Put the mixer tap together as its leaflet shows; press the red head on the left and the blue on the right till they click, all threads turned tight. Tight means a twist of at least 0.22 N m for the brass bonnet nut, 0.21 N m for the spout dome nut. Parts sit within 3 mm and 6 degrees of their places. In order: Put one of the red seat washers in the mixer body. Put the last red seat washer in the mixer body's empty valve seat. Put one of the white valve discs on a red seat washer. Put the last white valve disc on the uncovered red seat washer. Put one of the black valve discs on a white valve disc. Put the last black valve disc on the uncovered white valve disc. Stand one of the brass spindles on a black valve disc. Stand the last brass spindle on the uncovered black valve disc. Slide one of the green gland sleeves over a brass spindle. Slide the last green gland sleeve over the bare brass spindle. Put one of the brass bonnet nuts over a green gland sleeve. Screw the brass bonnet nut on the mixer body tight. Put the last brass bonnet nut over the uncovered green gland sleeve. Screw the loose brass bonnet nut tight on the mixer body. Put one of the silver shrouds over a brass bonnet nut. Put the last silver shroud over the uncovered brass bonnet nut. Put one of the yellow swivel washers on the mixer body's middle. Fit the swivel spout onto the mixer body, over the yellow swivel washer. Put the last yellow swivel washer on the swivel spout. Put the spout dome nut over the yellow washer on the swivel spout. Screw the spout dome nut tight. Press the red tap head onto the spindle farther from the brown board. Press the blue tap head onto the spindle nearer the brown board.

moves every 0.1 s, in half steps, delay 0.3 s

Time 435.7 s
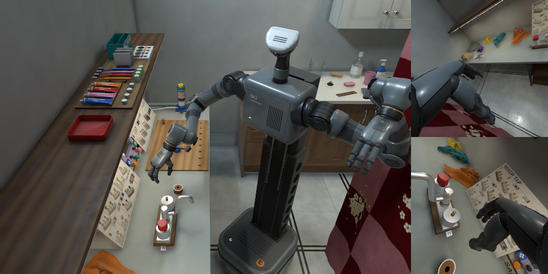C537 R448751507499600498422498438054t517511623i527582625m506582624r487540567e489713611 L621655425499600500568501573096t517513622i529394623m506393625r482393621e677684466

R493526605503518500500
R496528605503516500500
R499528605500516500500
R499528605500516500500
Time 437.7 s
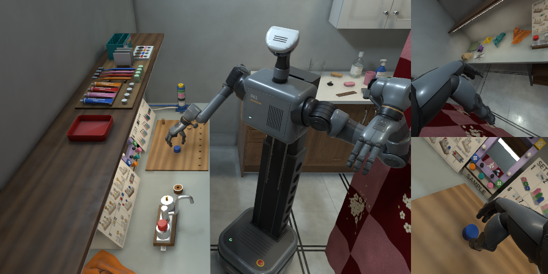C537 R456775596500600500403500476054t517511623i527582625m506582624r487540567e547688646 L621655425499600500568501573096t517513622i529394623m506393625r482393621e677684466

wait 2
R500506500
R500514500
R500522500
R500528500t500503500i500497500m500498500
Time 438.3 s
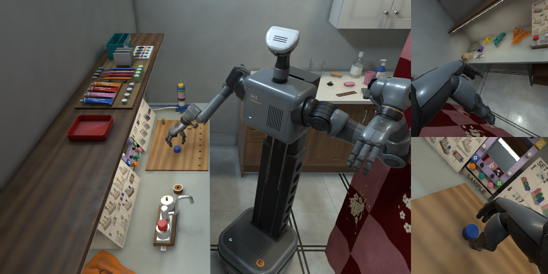C537 R456775596500600500403500475054t517511623i527582625m506582624r487540567e547688646 L621655425499600500568501573096t517513622i529394623m506393625r482393621e677684466

R500528500t500505500i500495500m500495500
R501522499t500505500
R500516500t500505500i500495500m500496500
R500512500t500504500i500495500m500496500
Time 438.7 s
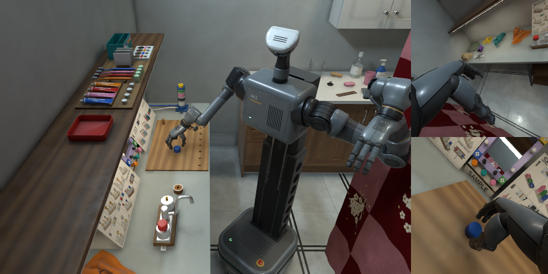C537 R456781596500600500403500475049t517514623i526579625m506580624r487540567e548692644 L621655425499600500568501573096t517513622i529394623m506393625r482393621e677684466

Rt500503500m500496500
Rt500499500i500499500m500501500
Rt501513498i499493499m500494499r500500499
Rt503532491i499484496m500486495r500500497
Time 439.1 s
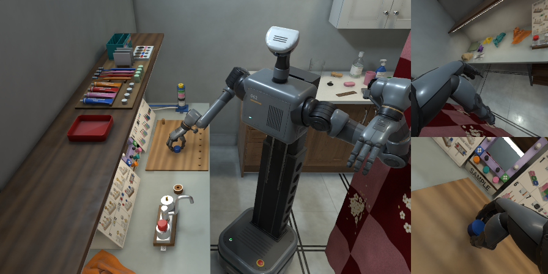C537 R456783596500600500403500475039t517518623i526574625m506575624r487540567e548694644 L621655425499600500568501573096t517513622i529394623m506393625r482393621e677684466

Rt505546481i498476493m500478492
Rt506544481i498475492m500479492r500500497
Rt506539485i498476493m500480493r500500497
Rt505532489i498480495m500483495r500500497
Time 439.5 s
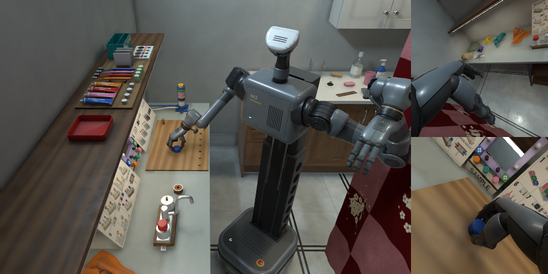C537 R456783596500600500403500475033t516523623i526572625m506572624r487540565e548694644 L621655425499600500568501573096t517513622i529394623m506393625r482393621e677684466

Rm500484495r500500497
Rr500500497
hold
R500498500t506533488r500501498
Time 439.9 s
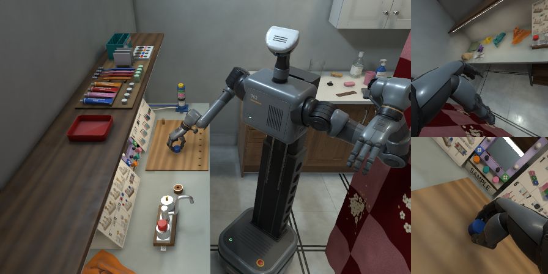C537 R456783596500600500403500475032t515523623i526571625m506572624r487540561e548694644 L621655425499600500568501573096t517513622i529394623m506393625r482393621e677684466

R500490500
R500480497
R493474482r500501499
R484470460500496500500
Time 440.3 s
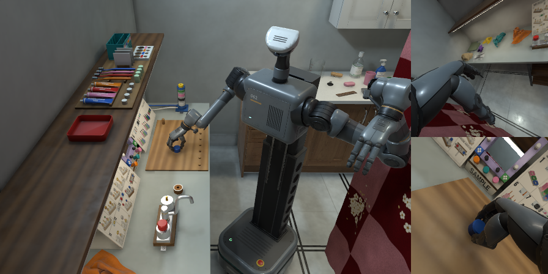C537 R456782596500600500403500475032t516523623i526572625m506571624r487541558e548694644 L621655425499600500568501573096t517513622i529394623m506393625r482393621e677684466

R478468437501492499500e452502505
R477468419501488499500e441508502
R479468406500486500500e438516496
R483468399500486500500e435522491
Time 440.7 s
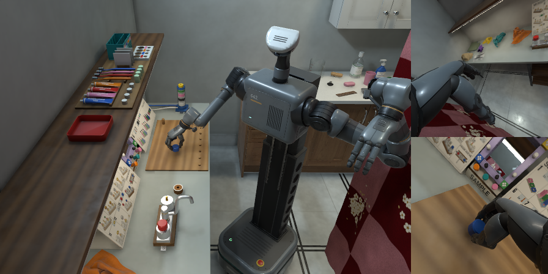C537 R454777590500600500404500474032t516523623i526572625m506571624r487542557e545693645 L621655426499600500568501573096t517513622i529394623m506393625r482393621e677684466

R487468398500484500500e432524485
R491468397500484500500t505535487i498479494m500483494r500501499e430524479
R494470397500484500500e430526474
R499470395497484500500e430526468
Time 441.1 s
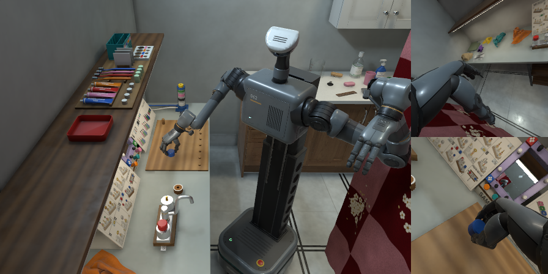C537 R450770570500600500407500464032t516523623i526572625m506571624r487542557e532696644 L621655425499600500568501573096t517513622i529394623m506393625r482393621e677684466

R500472397499484499500i498480494
R501472395500482500500t505533488m500484494
R501472395500482500500t506537485i498478493m500482493
R504474395500484500500t505535487i498479494m500483494
